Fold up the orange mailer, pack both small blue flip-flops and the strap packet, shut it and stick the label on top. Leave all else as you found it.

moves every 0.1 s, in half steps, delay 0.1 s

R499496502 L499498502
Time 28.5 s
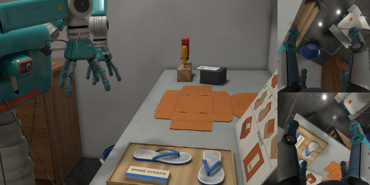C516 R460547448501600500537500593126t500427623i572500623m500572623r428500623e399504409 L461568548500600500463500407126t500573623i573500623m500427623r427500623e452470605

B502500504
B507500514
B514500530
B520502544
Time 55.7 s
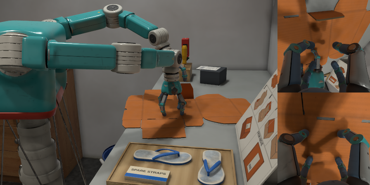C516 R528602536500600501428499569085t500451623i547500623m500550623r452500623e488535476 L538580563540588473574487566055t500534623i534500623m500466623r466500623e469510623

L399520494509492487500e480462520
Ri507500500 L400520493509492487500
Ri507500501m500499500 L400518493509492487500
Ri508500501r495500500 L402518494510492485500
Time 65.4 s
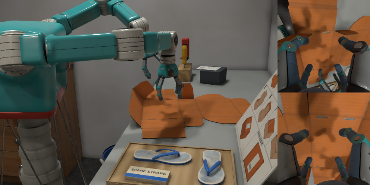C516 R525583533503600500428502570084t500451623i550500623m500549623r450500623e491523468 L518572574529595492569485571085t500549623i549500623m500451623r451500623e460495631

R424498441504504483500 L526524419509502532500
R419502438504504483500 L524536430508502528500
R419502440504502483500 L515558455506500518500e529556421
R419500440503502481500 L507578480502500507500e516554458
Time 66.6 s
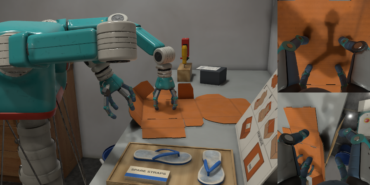C516 R482582498541591509438521575084t500451623i549500623m500549623r450500623e486517428 L524602553500600499573501569085t500549623i550500622m500451623r451500623e476521599

hold
hold
R502500501
R504500501 Li499500502
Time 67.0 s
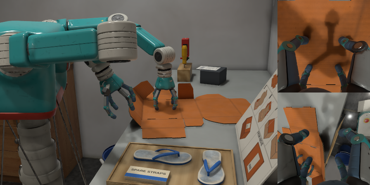C516 R483582499541591508438521575084t500451623i549500623m500549623r450500623e486517428 L524602553500600500573501569085t500549623i550500622m500451623r451500623e476521599

R503500500 Lr500500501
hold
Lr499500501
hold
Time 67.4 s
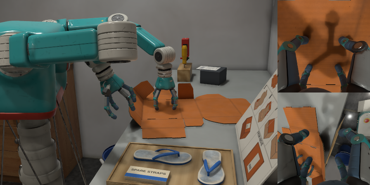C516 R483583499541591508438521575084t500451623i549500623m500549623r450500623e486517428 L524602553500600500573500569086t500550623i550500623m500451623r452500623e476521598

R507506501 Li498500501m500501500
R527532502
R546554503 Lr498500501
R552556501
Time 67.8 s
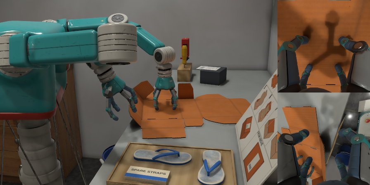C516 R484584499541591508438521575084t500451623i549500623m500549623r450500623e487519428 L524602553500600500573500569086t500550623i550500623m500451623r452500623e476521598

R551544496 Li497500501
R551520494
R549494495
R550474504 Lr497500501
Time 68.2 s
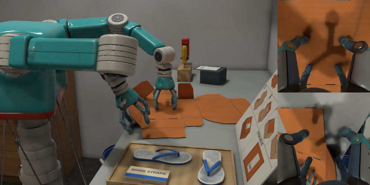C516 R497596498541591508438521575084t500451623i549500623m500549623r450500623e486525426 L524602553500600500573500569085t500550623i550500623m500451623r452500623e476521599

R550466512
R546468524
R539470537 Li496500502
R529474549
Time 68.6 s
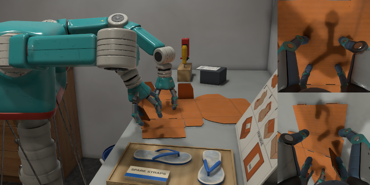C516 R507590501541591508438522575085t500451623i549500623m500550623r450500623e486521427 L524602553500600500573500569085t500550623i550500623m500451623r452500623e476521599

R517482554e516490551
R504492559m500500501 Li496500501r497500501
R494500561
R485508556501502498500 Lr496500500
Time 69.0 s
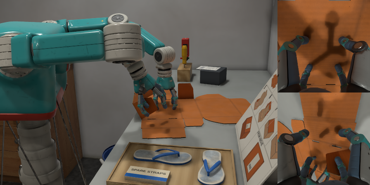C516 R511586512541591508437521575083t500451623i549500623m500548623r450500623e490519438 L524602553500600500573500569085t500550623i550500624m500451623r451500623e476521599

R478516547m500502500
R476520537500500500500
R476520527
R485512514m500503499
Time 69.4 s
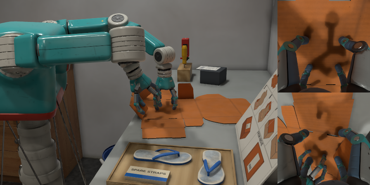C516 R507589523541591508438521576083t500451623i549500623m500548624r450500623e492522448 L524602553500600500573500569085t500550623i549500623m500451623r451500623e476521599

R500496500
R519470482
R528446471 Lm500499500
R522428472
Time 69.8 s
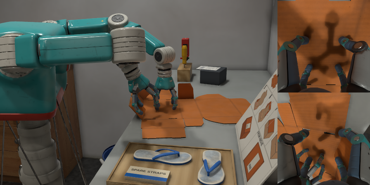C516 R506588523541591508438521575085t500451623i549500623m500550623r450500623e492522448 L524602553500600500573500569085t500550623i549500623m500451623r451500623e476521599

R520424475m500499500
R525430477502502501500 Lr496500501
R535448475504502501500
R555480471507504504500e490492460
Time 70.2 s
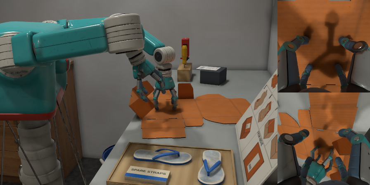C516 R511573517541591509438521576085t500451623i549500623m500550623r450500623e490513441 L524602553500600500573500569085t500550623i549500623m500451623r451500623e476521599

R574510467512506505500e492512467
R584526464512506505500 Li496500500
R587532464513506503500
R587530464514506505500
